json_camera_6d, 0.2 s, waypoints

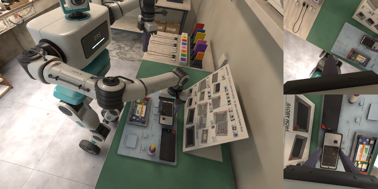R 141 92 788, -6 64 76, -98 -17 7, 76. L 19 -263 827, -6 64 77, 43 71 -56, 0. Base. Camera 1505, 6 -64 -77
{"right": {"position": [0.141, 0.092, 0.788], "rotation": [-0.176, 0.746, -0.643, -0.983, -0.172, 0.070], "gripper": 0.076}, "left": {"position": [0.019, -0.263, 0.827], "rotation": [0.902, -0.293, 0.316, 0.426, 0.712, -0.558], "gripper": 0.000}, "base": [0.000, 0.000, 0.000]}

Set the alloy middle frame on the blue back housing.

{"right": {"position": [0.090, 0.081, 0.788], "rotation": [-0.176, 0.746, -0.642, -0.982, -0.176, 0.064], "gripper": 0.072}, "left": {"position": [0.019, -0.263, 0.826], "rotation": [0.902, -0.294, 0.315, 0.427, 0.712, -0.558], "gripper": 0.000}, "base": [0.000, 0.000, 0.000]}
